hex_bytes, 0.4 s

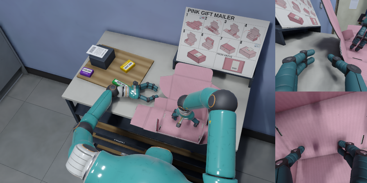R 148 1259 737, 8 98 18, -87 -2 49, 89, tips 0 -53 145, 12 53 146, -12 52 147. L -2 1245 916, 98 18 3, 3 0 -100, 33, tips 0 26 145, 12 -25 146, -12 -25 146. Base. Camera 2129, -6 80 60, 100 8 0

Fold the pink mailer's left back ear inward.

80280580180080080052F80080080080080080080080080081DA2C83763B7F9852BBD800800800800800800800800800800800800
